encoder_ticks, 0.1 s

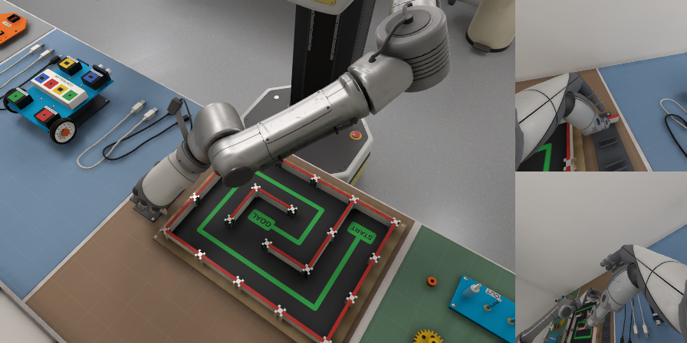R joints 33 50 15 106 -93 68 -109, 597 -246 342, 15 97 -19, 98 -17 -10, 104, tips 9 -10 133, 25 112 135, 7 113 135, -11 113 131. L joints 87 47 -97 68 -76 23 -133, 788 59 57, 0 -53 -85, -100 1 0, 7, tips 16 -34 135, 16 -67 136, 7 -47 80, -11 -44 71. Torso joints 595. Base. Camera 996 494 739, -45 -34 -82, -58 82 -2
2425,2615,2214,3254,990,2825,811,104,9,-10,133,25,112,135,7,113,135,-11,113,131,3041,2578,940,2827,1186,2307,532,7,16,-34,135,16,-67,136,7,-47,80,-11,-44,71,595,0,0,2048

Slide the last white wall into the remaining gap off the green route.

2426,2615,2214,3253,990,2825,811,104,9,-10,133,25,112,135,7,113,135,-11,113,131,3036,2576,941,2824,1185,2303,532,7,16,-34,135,16,-67,135,7,-47,80,-11,-44,71,594,0,0,2048
